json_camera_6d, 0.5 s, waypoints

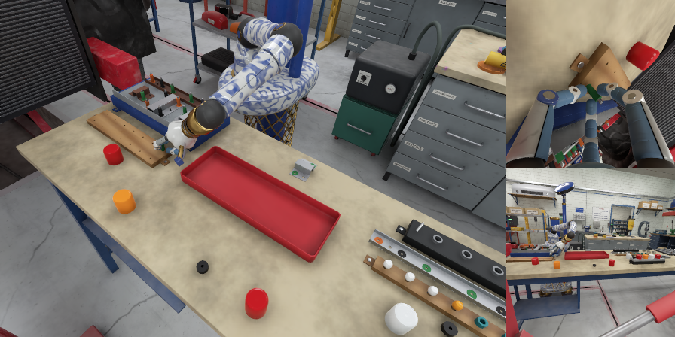R -275 -70 911, -67 27 70, -62 -72 -31, 19, tips 0 -15 146, 16 10 147, -15 10 147. Base. Camera 611, 5 -70 -71
{"arm": {"position": [-0.275, -0.070, 0.911], "rotation": [-0.419, 0.639, -0.645, -0.617, -0.721, -0.315], "gripper": 0.019, "thumb": [0.000, -0.015, 0.146], "index": [0.016, 0.010, 0.147], "middle": [-0.015, 0.010, 0.147]}, "base": [0.000, 0.000, 0.000]}

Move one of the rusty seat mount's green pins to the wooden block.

{"arm": {"position": [-0.268, -0.095, 0.886], "rotation": [-0.419, 0.639, -0.645, -0.617, -0.721, -0.315], "gripper": 0.022, "thumb": [0.000, -0.020, 0.147], "index": [0.016, 0.010, 0.147], "middle": [-0.016, 0.010, 0.147]}, "base": [0.000, 0.000, 0.000]}
